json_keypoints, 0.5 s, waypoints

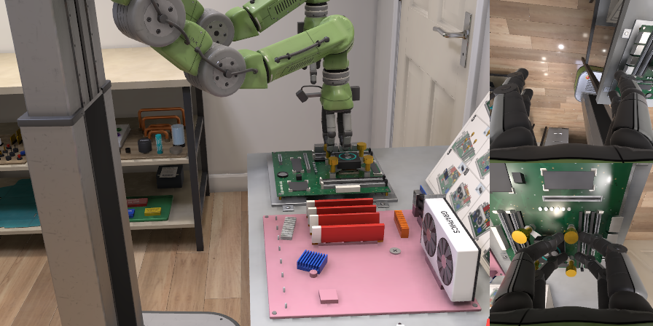R 473 90 67, 3 0 -100, -10 99 -1, 20, tips 19 -18 147, 18 18 147, -18 12 147, -18 -14 147. L 435 356 168, 0 0 -100, 13 -99 0, 126, tips 18 74 147, 18 -74 147, -18 -74 147, -18 74 147. Base. Camera 368 -1186 588, -8 91 -41, 100 7 -4
{"right": {"points": [470.1, 90.7, 186.7, 475.5, 70.5, 66.8, 471.4, 110.2, 66.6], "thumb": [18.6, -17.7, 147.3], "index": [18.4, 18.1, 147.3], "middle": [-18.4, 12.5, 146.9], "ring": [-18.4, -13.7, 146.8]}, "left": {"points": [435.5, 356.6, 288.4, 444.7, 284.0, 168.5, 425.4, 428.8, 168.3], "thumb": [18.4, 74.0, 146.6], "index": [18.4, -74.1, 146.5], "middle": [-18.4, -74.1, 146.5], "ring": [-18.4, 74.1, 146.5]}, "base": [0.0, 0.0, 0.000]}

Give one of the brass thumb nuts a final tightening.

{"right": {"points": [467.5, 78.6, 186.1, 460.2, 63.6, 66.0, 480.1, 92.2, 66.3], "thumb": [18.5, -13.3, 145.6], "index": [18.4, 13.7, 145.0], "middle": [-18.4, 0.8, 145.1], "ring": [-18.4, -2.4, 144.9]}, "left": {"points": [435.7, 356.4, 288.4, 444.9, 283.9, 168.4, 425.6, 428.7, 168.4]}}
